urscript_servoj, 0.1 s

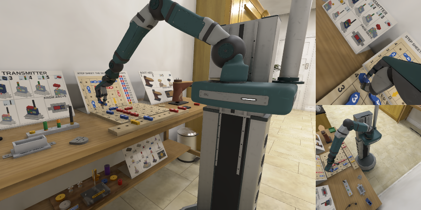R joints 78 49 88 6 -3, 210 -647 69, -3 -1 -100, 25 -97 0, 5, tips 15 33 124, 15 61 125, 6 45 62. Torso joints 672. Base. Camera 672 217 250, -72 -66 -21, -67 74 1
servoj([1.3649, 0.8554, 1.5363, 0.0991, -0.0548])
rq_move(242)
set_thumb([0.015, 0.033, 0.124])
set_index([0.015, 0.061, 0.125])
set_middle([0.006, 0.045, 0.062])
set_torso([0.672])
set_base([0.000, 0.000, 0.0000])

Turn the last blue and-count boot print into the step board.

servoj([1.3647, 0.8547, 1.5372, 0.0986, -0.0539])
rq_move(255)
set_thumb([0.016, 0.043, 0.122])
set_index([0.016, 0.052, 0.122])
set_base([0.007, 0.000, -0.0029])
